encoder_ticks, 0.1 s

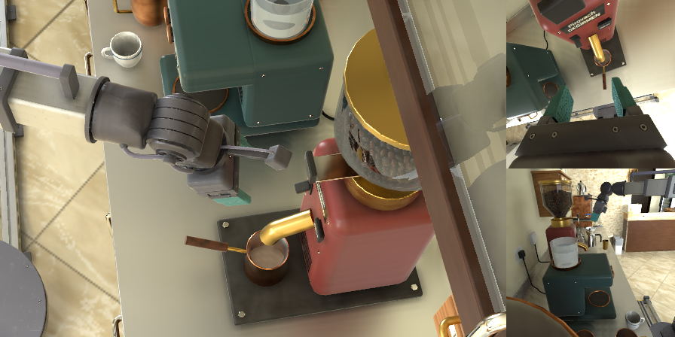R joints 23 81 81 13 -68 -13, 643 -212 368, 42 5 -91, -19 -97 -14, 64. Torso joints 953. Camera 528 -727 1430, 12 44 -89, 98 -17 4
2311,81,81,2195,1271,1902,64,953

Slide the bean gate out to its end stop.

2302,92,92,2186,1316,1830,64,953
